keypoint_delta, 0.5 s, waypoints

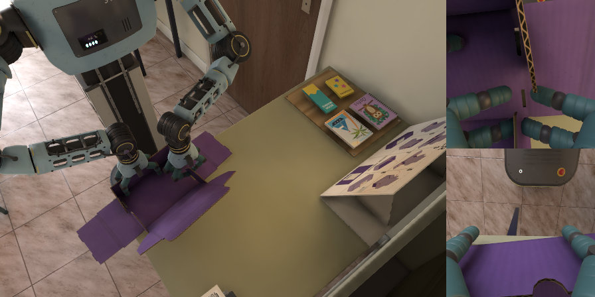R -305 928 511, -2 100 2, 79 1 61, 95, tips 19 -56 132, 19 56 131, -19 60 130, -19 -57 131. L -154 921 527, 3 100 -4, 79 0 61, 17, tips 19 17 109, 19 -16 109, -19 -7 106, -19 7 105. Base. Camera 938, -4 83 55, 100 5 0

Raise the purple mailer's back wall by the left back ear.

R499509496494500504502498508i500501500m500493502r500501501 L491520506511499492503499487t500500499i500500500m500508497r500492498 B500500500
